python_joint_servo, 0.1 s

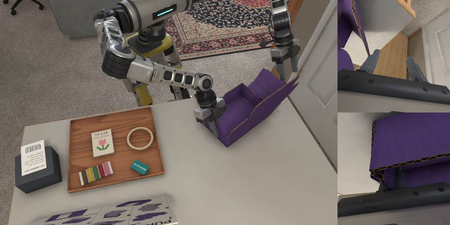R joints 105 22 -123 95 -116 54 -93, 561 -90 29, 55 1 -83, -1 100 0, 9. L joints 118 55 -124 101 -103 53 -128, 558 288 110, 55 0 -84, 0 100 0, 65. Torso joints 336. Base. Camera 858 -523 822, -49 35 -80, 59 80 -2
right.servo_j([1.831, 0.388, -2.145, 1.667, -2.021, 0.938, -1.628])
right.gripper.move(0.009)
left.servo_j([2.053, 0.954, -2.164, 1.771, -1.794, 0.930, -2.233])
left.gripper.move(0.065)
torso.move(0.336)
base.move(0.000, 0.000, 0.000)

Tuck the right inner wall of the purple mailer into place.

right.servo_j([1.800, 0.380, -2.159, 1.649, -2.043, 0.921, -1.619])
right.gripper.move(0.008)
left.servo_j([2.050, 0.949, -2.164, 1.762, -1.788, 0.929, -2.238])
torso.move(0.335)
